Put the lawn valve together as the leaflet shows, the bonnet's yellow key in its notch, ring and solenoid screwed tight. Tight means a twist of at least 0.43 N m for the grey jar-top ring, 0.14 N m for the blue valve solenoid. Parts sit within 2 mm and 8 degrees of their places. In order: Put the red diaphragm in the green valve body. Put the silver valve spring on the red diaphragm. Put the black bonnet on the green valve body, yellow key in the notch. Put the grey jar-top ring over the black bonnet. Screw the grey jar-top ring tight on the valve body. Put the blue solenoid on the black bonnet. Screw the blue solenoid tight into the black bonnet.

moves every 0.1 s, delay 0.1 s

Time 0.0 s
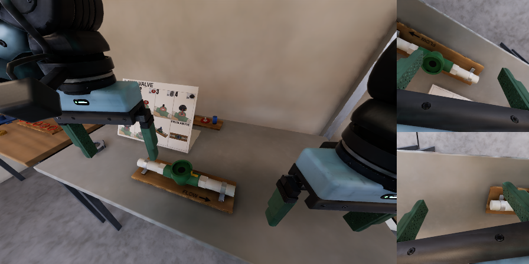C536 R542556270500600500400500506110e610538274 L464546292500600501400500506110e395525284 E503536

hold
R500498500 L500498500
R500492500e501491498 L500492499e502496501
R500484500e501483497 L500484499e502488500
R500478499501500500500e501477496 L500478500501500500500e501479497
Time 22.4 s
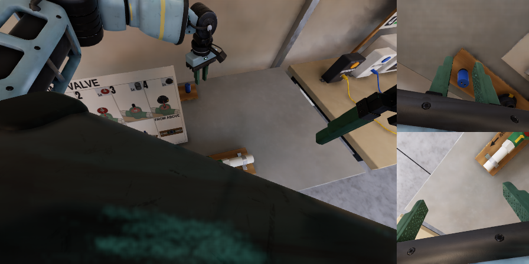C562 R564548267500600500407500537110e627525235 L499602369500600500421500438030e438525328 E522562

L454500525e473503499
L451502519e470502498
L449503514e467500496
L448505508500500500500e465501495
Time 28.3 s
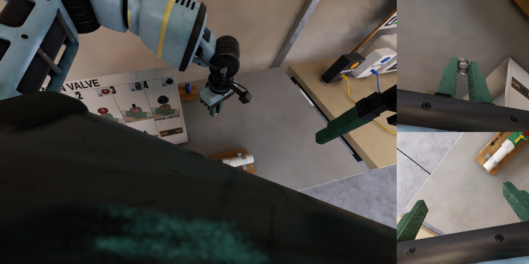C562 R564549267500600500407500537110e627525235 L514603321500600501421501438017e443518327 E522562

L496503447500500500500
L492503447e512492497
L488503447e512492496
L486504448500500500500e515494496
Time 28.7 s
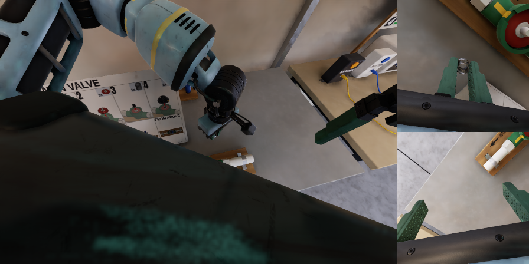C562 R564549267500600500407500537110e627526235 L510604294500600500421500438017e449514325 E522562

L485504450e517495496
L488502459
L491502470
L495502484
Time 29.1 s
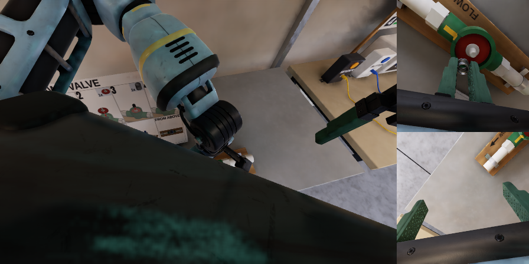C562 R564549267500600500407500537110e627525235 L505605278500600501422500438017e455513323 E522562

hold
hold
L500500500
L500501500
L500508500
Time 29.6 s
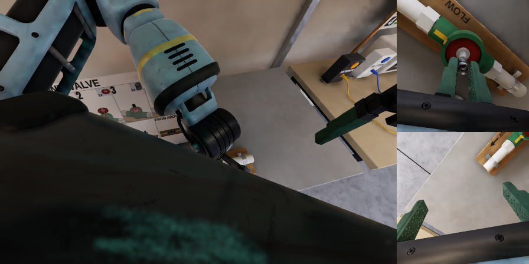C562 R564549267500600500407500537110e627526235 L504605275500600500422500438017e457513323 E522562

L499514500
L500514500
L500511500
L500510500
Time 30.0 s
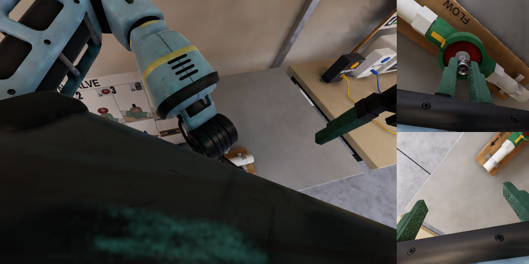C562 R564549267500600500407500537110e627526235 L504610275500600500422500438016e458517323 E522562

L500508500
L500505500
hold
hold
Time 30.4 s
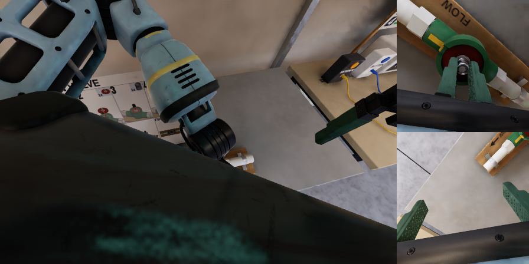C562 R564549267500600500407500537110e627526235 L504613275500600500421500438016e459519324 E522562

L500502500500500500514
L500502500500500500513
hold
hold
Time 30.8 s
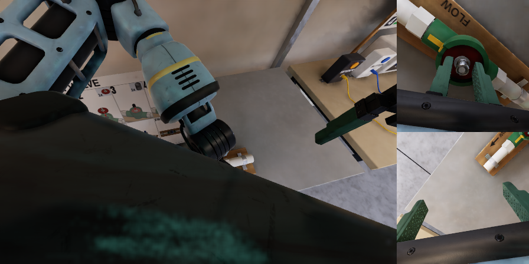C562 R564549267500600500407500537110e627526235 L504614275500600500421500438029e459520324 E522562

L500491501
L500475502e492480498
L504470512e485477497
L511477530500499500506e479485501
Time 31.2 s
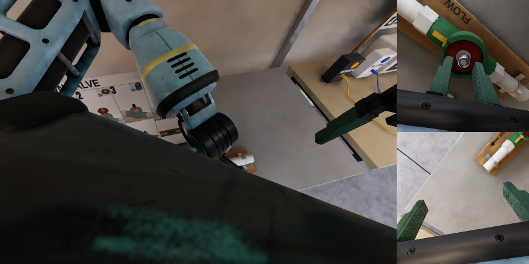C562 R564549267500600500407500537110e627526235 L505605277500600500421500438029e456513323 E522562

L517487544499498500500e480496503
L520495551499498500500e485503504
L518500552500498500503e491509504
L516501552500498500500e493509504
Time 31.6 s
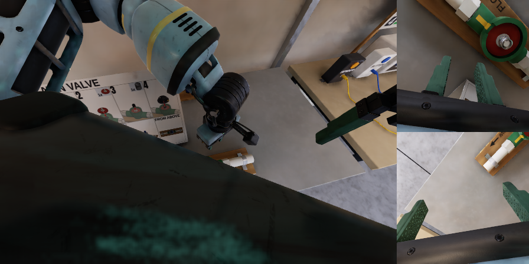C562 R564549267500600500407500537110e627525235 L513602298500600500423500436038e449514325 E522562

L513500553500498500503
L509500555500498500500
L504500555500498500503
L499500554500498500500
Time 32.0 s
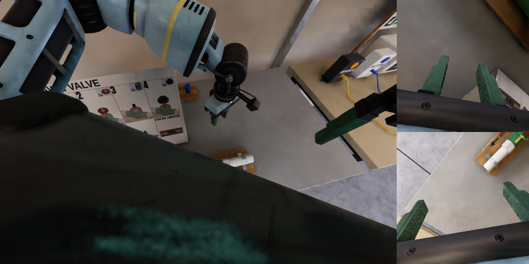C562 R564549267500600500407500537110e627526235 L517602319500600499425500434044e447517326 E522562

L495500554500498500503e494506502
L491501554501498500500
L488500554501498500503
L486500553500498499500
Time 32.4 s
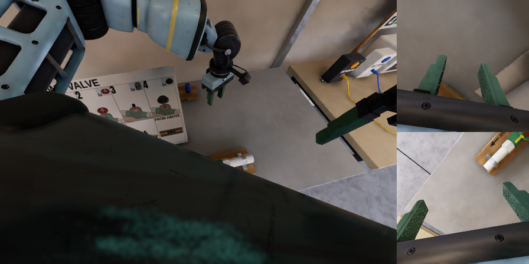C562 R564548267500600500407500537110e627525235 L514602342500600500427500432050e444521327 E522562

L483500552500498499504
L480500551500498500500
L473501545500497500503
L463501538501497500500
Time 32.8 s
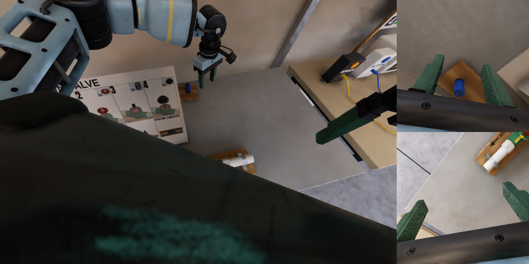C562 R564548267500600500407500537110e627525235 L507602365500600499429500429057e442526328 E522562

L454500529501498500504
L449500519501498500500e465496499
L447502510501498500503
L445504504500498500500
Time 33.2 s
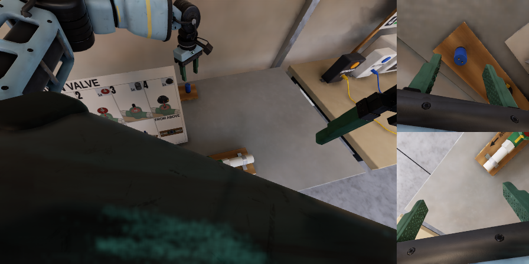C562 R564548267500600500407500537110e627525235 L486602376500600500432500427064e432528328 E522562

L445508500500498501503
L446512496500498501500
L448516492500498500503
L449519490500498500500e459505485
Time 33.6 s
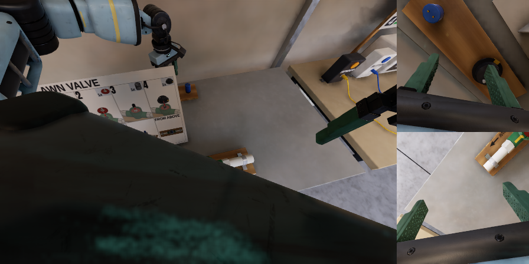C562 R564549267500600500407500537110e627525235 L460607375500600500434500425070e407529323 E522562

L455519489500498500500e467502486
L466515491500498500500e475502488
L479510494e484504492
L491504497
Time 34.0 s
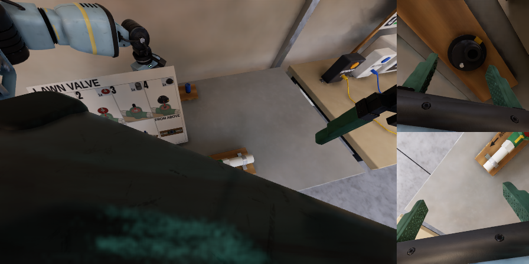C562 R564549267500600500407500537110e627525235 L445614371501600500436501423070e397530319 E522562

L498501499500500501505
L500500500
hold
L500500500500500500497
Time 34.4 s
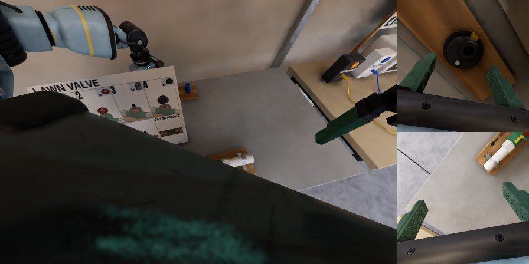C562 R564549267500600500407500537110e627525235 L444614371500600500436500423075e396530318 E522562

hold
hold
hold
L500512500
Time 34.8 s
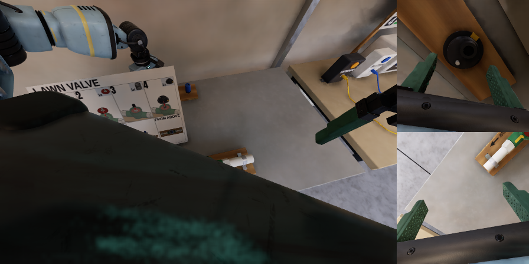C562 R564549267500600500407500537110e627525235 L444614371500600500436500423072e396530318 E522562

L501524499
L501528499
L500523500
L500513500
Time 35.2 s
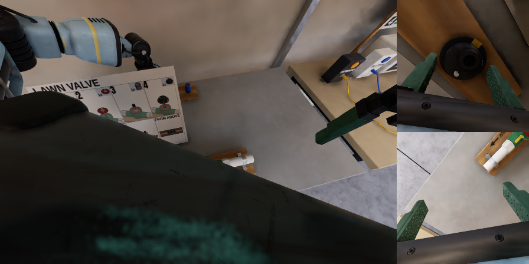C562 R564549267500600500407500537110e627525235 L444624370500600500436500423072e397534319 E522562

hold
hold
hold
L499500500500500500460
L499500500500500500460
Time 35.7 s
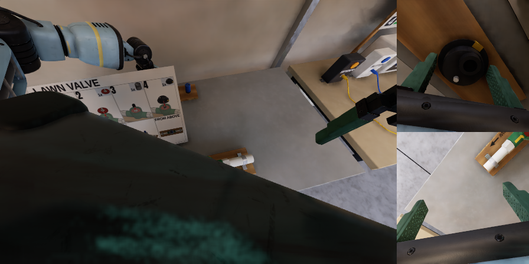C562 R564549267500600500407500537110e627525235 L444626370500600500436500423072e398535320 E522562

L500500500500500500460
L500500500500500500460
L500500500500500500490
L500500500500500500490
L500497500500500500490
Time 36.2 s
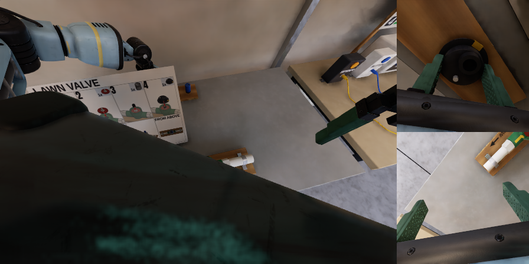C562 R564549267500600500407500537110e627525235 L444626370500600500436500423056e398536320 E522562

L500484500
L501468500
L507456501500498500500e497480497
L515453503500496500500e505479501
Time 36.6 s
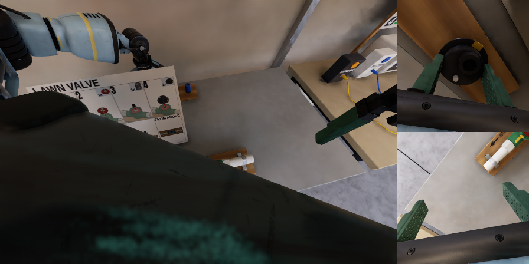C562 R564549267500600500407500537110e627525235 L445616370500600500436500423056e396533319 E522562

L531463508499493500500e521485509
L545479512499490500500e536490515
L553490512500488500500
L555496508500487500500
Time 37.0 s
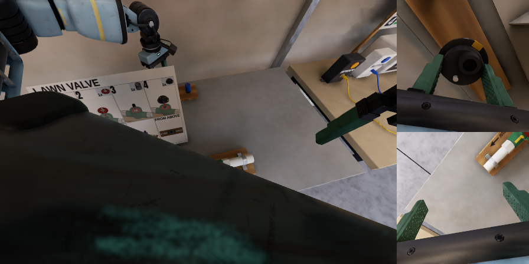C562 R564549267500600500407500537110e627525235 L462602375500600500448500414056e409525324 E522562

L556499502500487500500
L556499497500487500500
L554500491500486500500
L552500484501486500500
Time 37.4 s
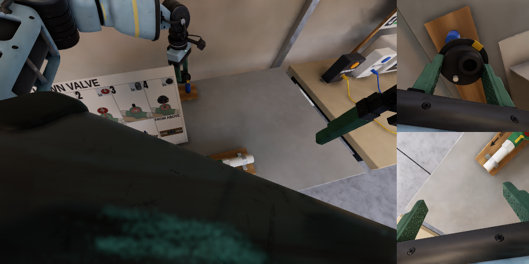C562 R564548267500600500407500537110e627525235 L486602374500600499467499406056e429526328 E522562

L548500474501486500500e529494500
L542499465500485500500e524491499
L533499458500485500500e514489498
L526500451500486500500e508486497
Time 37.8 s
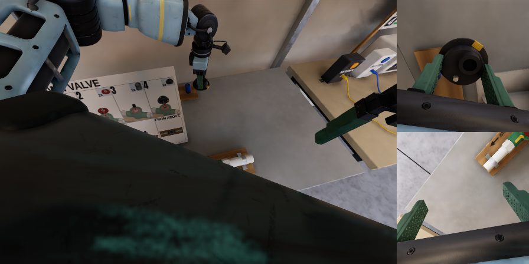C562 R564549267500600500407500537110e627526235 L505602360499600500489500401056e439523328 E522562

L519499449500486500500
L516499448500487500500
L513501446500487500500
L511500445500487500500
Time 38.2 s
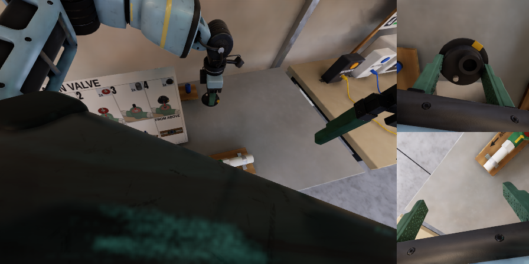C562 R564549267500600500407500537110e627526235 L511603340500600501506501400056e441519327 E522562

L507500446500486500500
L504501445500486500500e512484494
L500501445500487500500
L495501445500487500500
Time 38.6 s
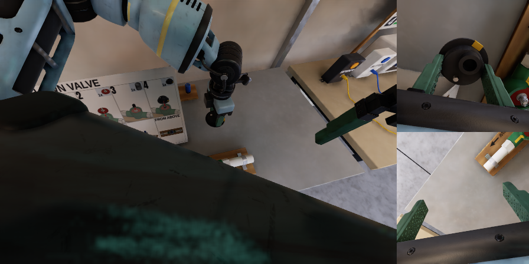C562 R564549267500600500407500537110e627525235 L514603315500600501526501404056e446512325 E522562

L491501446500486500500
L488502446499486500500
L486502447499487499500e515488492
L486501449500488499500
